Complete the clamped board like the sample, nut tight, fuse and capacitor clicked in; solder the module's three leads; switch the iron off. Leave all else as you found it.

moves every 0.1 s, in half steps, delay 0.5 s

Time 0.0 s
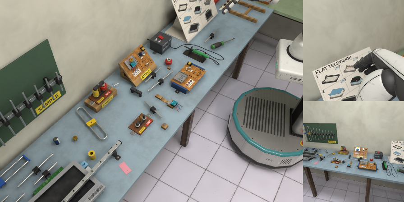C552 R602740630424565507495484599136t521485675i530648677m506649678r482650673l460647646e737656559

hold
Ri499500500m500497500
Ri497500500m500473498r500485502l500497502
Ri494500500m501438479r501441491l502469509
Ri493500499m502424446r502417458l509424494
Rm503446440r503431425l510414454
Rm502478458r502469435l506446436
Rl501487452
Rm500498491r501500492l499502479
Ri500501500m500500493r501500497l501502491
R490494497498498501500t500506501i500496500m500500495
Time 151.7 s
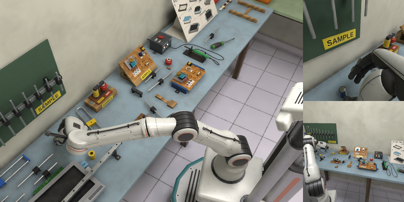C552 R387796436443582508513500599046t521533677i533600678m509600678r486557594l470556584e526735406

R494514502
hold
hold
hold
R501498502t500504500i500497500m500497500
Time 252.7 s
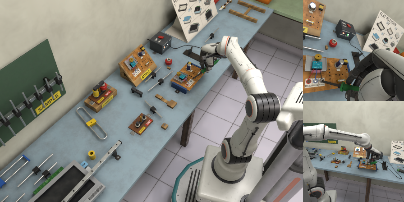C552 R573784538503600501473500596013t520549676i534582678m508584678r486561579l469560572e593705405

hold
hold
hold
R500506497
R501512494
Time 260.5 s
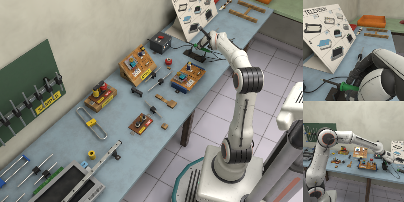C552 R572792592455583534560500580013t522548676i533582678m508583677r486561579l469560572e590711443

R504542499505494506500
R504532499504496505500
R502524499502498503500
R500516497
R500508497
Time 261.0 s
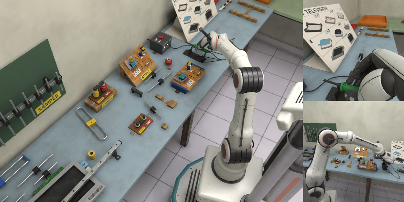C552 R572795593453582533558500581013t522548676i533582678m508583676r486561579l469560572e590711444

hold
Rt504546479i496480492m493476487
hold
hold
Ri495480492m506482490
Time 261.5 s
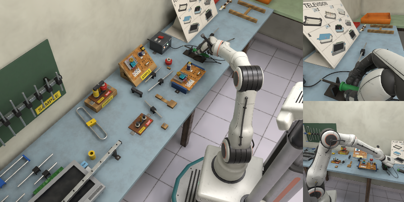C552 R572803593450579534556500583013t524548676i534582678m514583676r486561579l469560572e591712447

hold
hold
Rt502544479i496478491m500479488
Rt500536485i496482493m499483491
Rt500514496i498493498m500493497
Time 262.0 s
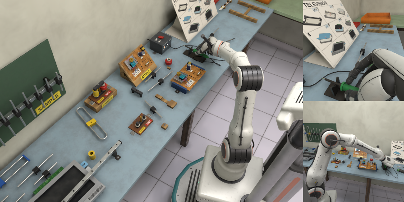C552 R572803593450579534556500583011t523548676i535582678m501580675r486561579l469560572e591712447

Rt501500500i499501500m501500500
Rt500499500i500502500m501501500
Rt500499500i500502500m500502500
Rt500499500i500502500m500502500
Rt500496500i500506500m500505500r500499501l500499501
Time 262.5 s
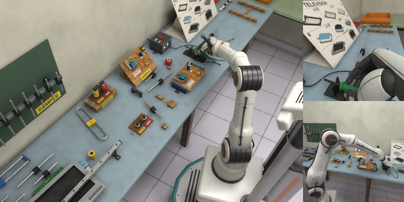C552 R572803593450579534556500583012t524548676i534582678m507582676r486561579l469560572e591712447

Rt498490499i500511500m501513500r500498506l501497504
Rt497491500i500511500m501512501r500498505l502496506
Rm501507501r500498509l501498507
Rr500499506
Rr500500505l500500503
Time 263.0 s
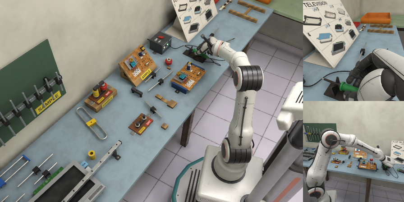C552 R572803593450579534556500583019t525545677i534586678m508585677r486561579l469560572e591712447

Rt499500500r500500503l501500502
Rr500500503l501500502
Rl500500503
Rr500499502l500500502
R500496497
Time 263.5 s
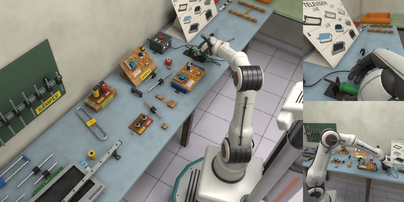C552 R572803593450579534556500583041t522535677i534597678m509597678r486558589l469556581e591712447

R502480496
R504460495
R504446495
R502444496
R476448505498500501500
R444452515498502504500
R417466522496502505500
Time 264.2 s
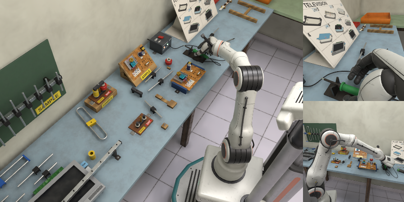C552 R572801593450579534556500583041t521535677i534598678m509597678r486557594l469556584e591712446

R405476526496502505500
R400480527496504505500
R400480527496504505500
R400480527496502505500
R400482527498502507500
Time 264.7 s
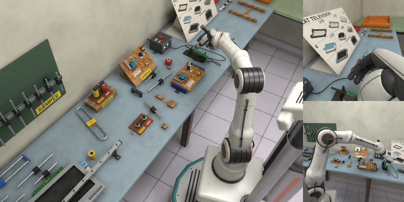C552 R567788594449579534557502582041t521535677i534598678m509597678r486557594l469556584e590711443

R400480527498502507500
R405480526498502507500
R417482522498502507500
R435486516
R463490508500500503500
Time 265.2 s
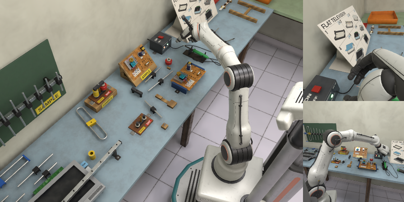C552 R541782602446578532559508580041t521535677i534598678m509597678r486557594l469556584e582716453

R488494501
R502496499
hold
hold
hold
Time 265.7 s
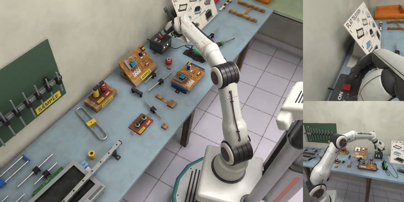C552 R517778608443576531560513579041t521535677i534598678m509597678r486557594l469556584e573724463

hold
R503496498
hold
hold
hold
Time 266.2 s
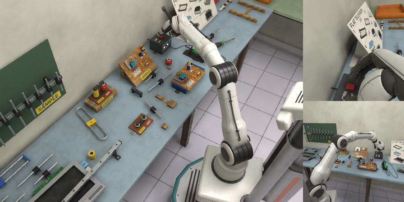C552 R515777609443576531560514579041t521535677i534598678m509597678r486557594l470556584e572725464

R491514502
R482528506
R479538508
R483536508
R492530503
R499526498
R500524497
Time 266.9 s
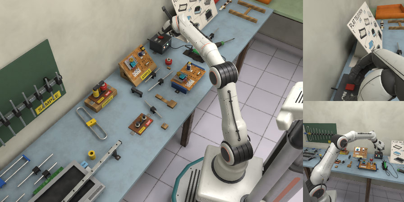C552 R515778609443576531560514579041t521535677i534598678m509597678r486557594l470556584e572725464

R500532497
R499524496m499503502
R499524496
Rm499505504
Rm499506504
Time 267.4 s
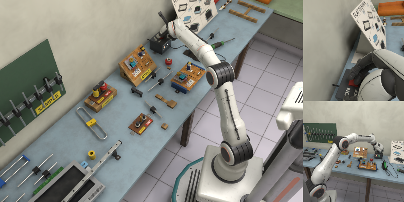C552 R511787611443576531560513579040t521535677i534598678m509596677r486557594l470556584e570728467

R499518496t500497500i500502500m498510504
R498500497t500492500i500508500m498518504
R501478494t500487500i500513500m498526503
R515460486t500486500i500514500m498530502
R534448475m499518500
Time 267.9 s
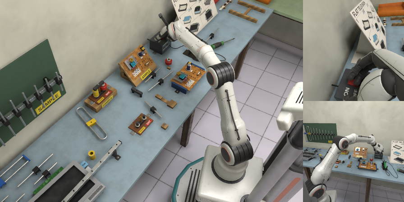C552 R512788612443575532560512579039t521535677i534598678m510594676r486557594l470556584e570728467

R553452460m501499499
R563464450m502491499
R566470445m502491499
R569470446
R569470446m500498500
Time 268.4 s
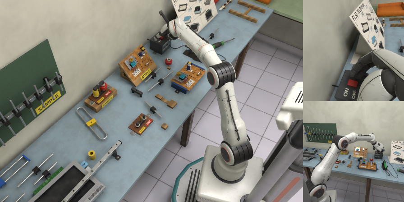C552 R513783609443576531560514579075t521521677i534612678m507623679r486557594l470556584e570727466

R569472446
R569470446
R566470448
R555476456
R540484467
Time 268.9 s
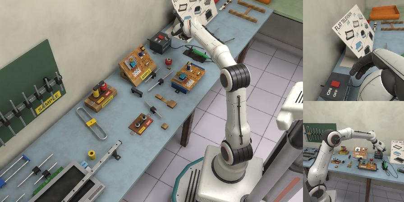C552 R531774596442575531560514579075t521518677i534614678m509615678r486557594l470556584e580715451

R521492482
hold
hold
R499498498
hold
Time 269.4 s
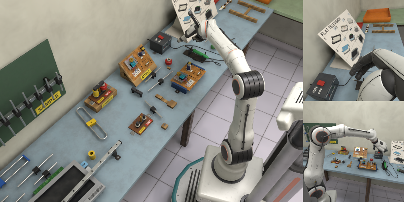C552 R547767583442575531560514579075t521518677i534614678m509615678r486557594l470556584e587708435

hold
hold
hold
hold
hold
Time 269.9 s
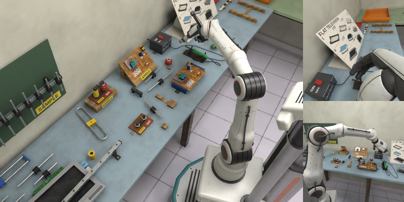C552 R549767582443576531560514579075t521518677i534614678m509615678r486557594l470556584e588708433

hold
hold
hold
hold
hold
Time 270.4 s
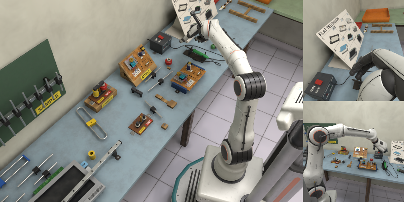C552 R549767582443576531560514579075t521518677i534614678m509615678r486557594l470556584e588708433

done
